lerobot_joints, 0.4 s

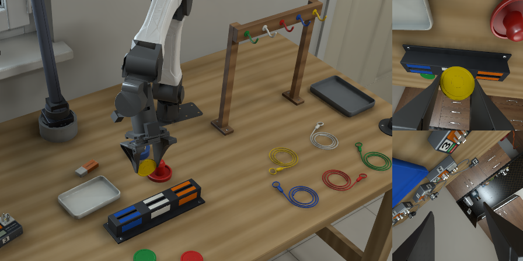R joints -41 -63 157 29 46 5, 270 -323 128, 91 12 -39, 7 89 44, 75. L joints 42 -1 112 46 108 37, 324 101 98, 48 -1 -88, 3 100 0, 49. Camera 1293 -391 1052, -67 43 -61, 49 87 7
{"right_j1.pos": -41.3, "right_j2.pos": -62.9, "right_j3.pos": 156.6, "right_j4.pos": 29.0, "right_j5.pos": 46.1, "right_j6.pos": 4.9, "right_grip.pos": 100, "left_j1.pos": 41.8, "left_j2.pos": -0.5, "left_j3.pos": 111.5, "left_j4.pos": 46.4, "left_j5.pos": 108.1, "left_j6.pos": 36.7, "left_grip.pos": 65}

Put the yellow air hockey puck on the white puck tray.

{"right_j1.pos": -41.3, "right_j2.pos": -62.9, "right_j3.pos": 156.6, "right_j4.pos": 29.0, "right_j5.pos": 46.1, "right_j6.pos": 4.9, "right_grip.pos": 100, "left_j1.pos": 56.3, "left_j2.pos": 6.3, "left_j3.pos": 106.6, "left_j4.pos": 48.7, "left_j5.pos": 109.7, "left_j6.pos": 44.2, "left_grip.pos": 61}
